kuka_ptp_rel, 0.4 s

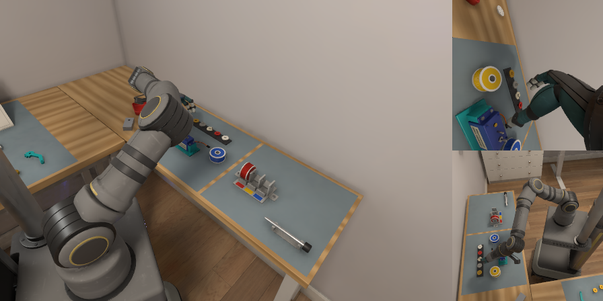R joints -15 55 72 88 79 -75 -122, 410 412 95, 30 -31 -90, 78 62 4, 75, tips 13 -5 105, 17 83 105, 3 83 105. Torso joints 460. Base. Camera 163 -351 629, 37 66 -66, 89 -44 6

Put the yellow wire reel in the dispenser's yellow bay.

PTP_REL {A1 -16.89, A2 7.08, A3 -10.03, A4 -13.71, A5 -5.06, A6 -6.49, A7 -6.87}
GRIP(74.7)
